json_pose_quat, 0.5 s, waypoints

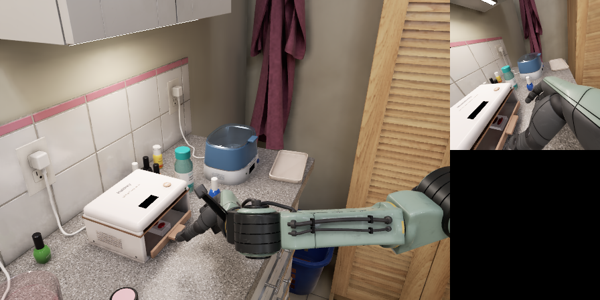R 728 158 67, 77 0 -64, -1 -100 0, 56, tips 20 5 148, 20 107 150, 8 53 90, -13 48 79. Camera 403 689 552, 38 -81 -44, -91 -42 -1
{"arm": {"position": [0.728, 0.158, 0.067], "rotation": [0.000, 0.906, -0.003, 0.424], "gripper": 0.056, "thumb": [0.020, 0.005, 0.148], "index": [0.020, 0.107, 0.150], "middle": [0.008, 0.053, 0.090], "ring": [-0.013, 0.048, 0.079]}}

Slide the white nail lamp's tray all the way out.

{"arm": {"position": [0.733, 0.160, 0.061], "thumb": [0.020, 0.006, 0.148], "index": [0.020, 0.108, 0.150]}}
